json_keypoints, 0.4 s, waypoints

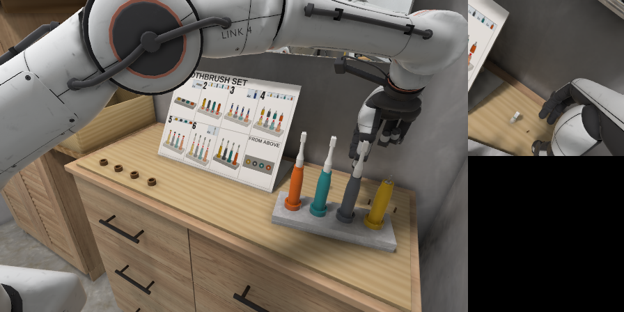R 503 -637 148, -7 11 -99, 93 -34 -11, 45, tips 21 33 177, 34 100 178, 8 99 177, -14 57 94, -30 56 85. Camera -77 -392 455, 87 9 -49, 11 -99 2
{"arm": {"points": [511.7, -649.9, 266.6, 472.7, -626.1, 151.0, 533.0, -648.2, 144.1], "thumb": [20.9, 33.5, 176.7], "index": [33.9, 99.5, 178.4], "middle": [8.5, 99.4, 177.5], "ring": [-14.0, 57.2, 93.6], "little": [-30.3, 55.6, 84.5]}}

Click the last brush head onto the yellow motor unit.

{"arm": {"points": [556.5, -596.9, 241.3, 513.6, -578.3, 126.2, 577.4, -586.5, 119.3], "thumb": [21.1, 33.2, 176.7], "middle": [8.4, 99.4, 177.4], "ring": [-14.0, 57.2, 93.0], "little": [-30.0, 55.1, 83.9]}}
